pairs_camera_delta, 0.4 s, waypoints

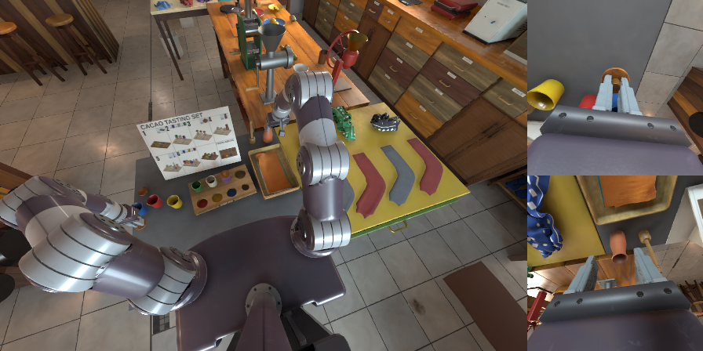R 56 -241 883, -10 17 98, -96 25 -14, 66. L -549 208 771, -1 48 88, -96 24 -15, 15. Base. Camera 844, 0 -49 -87

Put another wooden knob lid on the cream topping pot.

R: position x=+0 y=+0 z=+0 rotation rx=+0.0 ry=-0.1 rz=+0.0 | L: position x=+30 y=-42 z=-25 rotation rx=-0.5 ry=+0.5 rz=-0.3 grip=-3 | base forward=+0 left=+0 turn_left=+0.0
